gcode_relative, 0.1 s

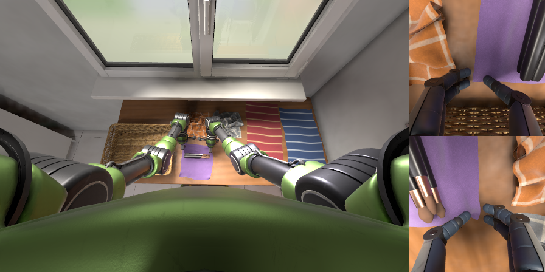R 404 -42 17, 0 1 -100, 100 -7 0, 22, tips 0 -20 146, 12 19 147, -12 19 147. L 425 137 20, 0 0 -100, -99 11 0, 22, tips 0 20 145, 12 -19 147, -12 -19 147. Base. Head 0 69. Camera 90 0 1027, 36 0 -93, 0 -100 0

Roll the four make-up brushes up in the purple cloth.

T1 G91 G1 X0.0 Y0.1 Z-0.6 A0.0 B0.0 C0.0 S22.5
T2 G91 G1 X-0.4 Y0.0 Z-1.1 A0.0 B0.0 C0.0 S21.8
